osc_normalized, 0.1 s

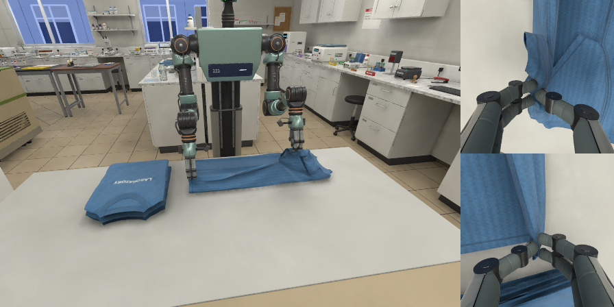R 530 -227 871, 29 0 -96, 96 0 29, 0, tips 0 -7 142, 12 8 145, -12 8 145. L 498 232 947, 30 -1 -95, -95 1 -30, 0, tips 0 6 142, 12 -8 145, -12 -9 145. Base. Camera 1332 -175 1412, -87 12 -48, 14 99 -1

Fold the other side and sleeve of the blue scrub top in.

[0.023, 0.003, 0.001, 0.000, 0.000, 0.000, 1.00, 0.000, 0.000, 0.000, 0.000, 0.000, 0.000, 0.000, 0.000, 0.000, 0.021, 0.006, -0.001, 0.000, 0.000, 0.000, 1.00, 0.000, 0.000, 0.000, 0.000, 0.000, 0.000, 0.000, 0.000, 0.000, -0.025, -0.003, 0.000]
